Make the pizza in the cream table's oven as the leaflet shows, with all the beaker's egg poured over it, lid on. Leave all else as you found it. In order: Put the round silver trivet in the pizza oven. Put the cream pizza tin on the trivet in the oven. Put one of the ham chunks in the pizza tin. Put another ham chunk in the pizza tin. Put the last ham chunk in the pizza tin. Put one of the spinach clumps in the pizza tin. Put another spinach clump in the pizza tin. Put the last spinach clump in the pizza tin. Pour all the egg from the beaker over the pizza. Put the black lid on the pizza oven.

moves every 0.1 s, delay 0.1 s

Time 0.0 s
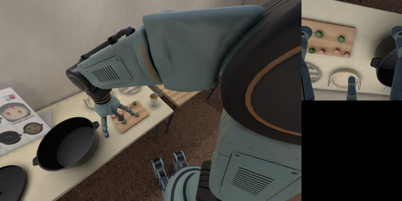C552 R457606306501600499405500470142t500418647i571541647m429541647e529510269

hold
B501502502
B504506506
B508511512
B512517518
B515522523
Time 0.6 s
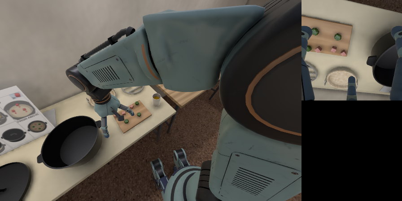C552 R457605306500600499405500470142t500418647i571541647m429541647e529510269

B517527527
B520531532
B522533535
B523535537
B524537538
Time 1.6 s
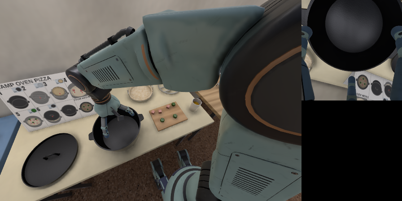C552 R457606305501600499405500470142t500418647i571541647m429541647e531510269

B514522523
B511517518
B508512513
B505506507
hold
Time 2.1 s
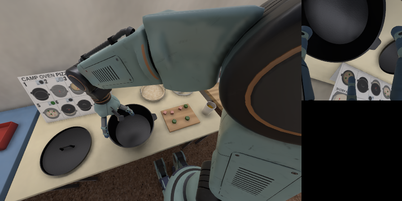C552 R457606305501600499405500470142t500418647i571541647m429541647e529510269

hold
hold
hold
hold
hold
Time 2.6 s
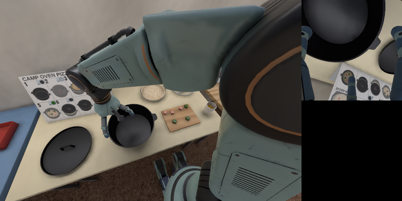C552 R457606306501600499405500470142t500418647i571541647m429541647e529510269

R517500516500507500500t500505500i495497500m505497500
R534500531500513500500t500512500i490494500m510494500
R540500537500515500500t500511500i490494500m510494500
R540500537500516500500t500509499i491495499m509495499
R539500536501515499500t500506500i491495500m509495500
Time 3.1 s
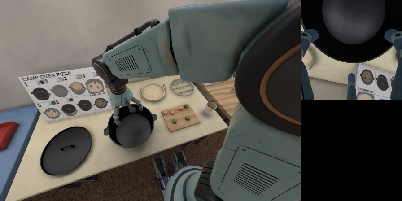C552 R468606316500600499401500485126t500429647i562535647m438535647e533509269

R540500537501515499500t500505500i490495500m510495500
R539500536500515499500t500506500i490494500m510494500
R539500536500516499500t500507500i490494500m510494500
R539500537501516499500t500508500i490494500m510494500
R539500537501515499500t500508500i490494500m510494500
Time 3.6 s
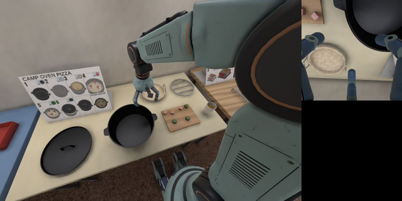C552 R492605338500600498402500518095t500440647i546527647m454527647e537510272

R540500537501516500500t500508500i490494500m510494500
R539501536501516500500t500509500i490494500m510494500
R538502535501517499500t500509500i489494500m511494500
R537503535501517499500t500511500i489494500m511494500
R538507535501517499500t500512500i495497500m505497500
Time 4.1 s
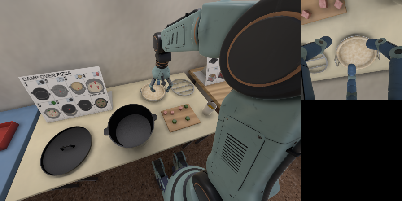C552 R514606358500600499412500548063t500453647i531518647m469518647e538512280

R537510534500516499500t500512500i496497500m504497500
R536513534500514499500t500512500
R537517534501513500500t500507498i488493496m512493496
R537520534501514500500t500504500i499500500m501500500
R535521533501514499500t500502500
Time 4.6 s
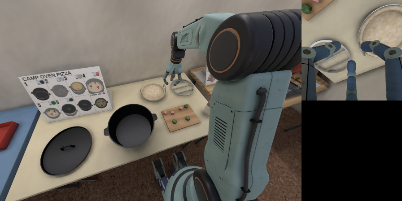C552 R532612376500600499427500569041t500469646i524513646m476513646e541520295

R535523533501514499500
R535525533501515500500
R535524533501516500500
R535524532501516499500
R535524533501515499500
